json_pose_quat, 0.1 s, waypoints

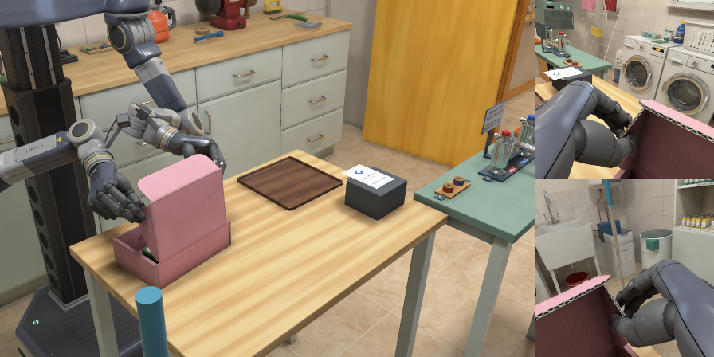R 596 -130 164, 72 28 -63, 55 -79 28, 0, tips 20 37 124, 24 58 127, 6 47 124, -10 42 56, -22 42 51. L 586 68 164, 75 -22 -63, -48 -83 -27, 0, tips 19 -40 124, 23 -58 127, 6 -50 123, -10 -43 56, -22 -41 51. Base. Camera 1404 -591 741, -61 63 -48, 71 70 1
{"right": {"position": [0.596, -0.130, 0.164], "rotation": [0.000, -0.843, -0.325, -0.428], "gripper": 0.000, "thumb": [0.020, 0.037, 0.124], "index": [0.024, 0.058, 0.127], "middle": [0.006, 0.047, 0.124], "ring": [-0.010, 0.042, 0.056], "little": [-0.022, 0.042, 0.051]}, "left": {"position": [0.586, 0.068, 0.164], "rotation": [0.015, -0.855, 0.287, -0.431], "gripper": 0.000, "thumb": [0.019, -0.040, 0.124], "index": [0.023, -0.058, 0.127], "middle": [0.006, -0.050, 0.123], "ring": [-0.010, -0.043, 0.056], "little": [-0.022, -0.041, 0.051]}, "base": [0.000, 0.000, 0.000]}

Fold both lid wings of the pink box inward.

{"right": {"position": [0.596, -0.121, 0.160], "rotation": [0.009, -0.840, -0.339, -0.423], "thumb": [0.015, 0.052, 0.118], "index": [0.021, 0.043, 0.121], "middle": [0.005, 0.045, 0.123], "ring": [-0.010, 0.043, 0.056], "little": [-0.021, 0.041, 0.052]}, "left": {"position": [0.586, 0.060, 0.161], "rotation": [0.008, -0.855, 0.302, -0.422], "thumb": [0.015, -0.054, 0.118], "index": [0.020, -0.041, 0.121], "middle": [0.006, -0.045, 0.122], "ring": [-0.010, -0.042, 0.057], "little": [-0.021, -0.041, 0.052]}}
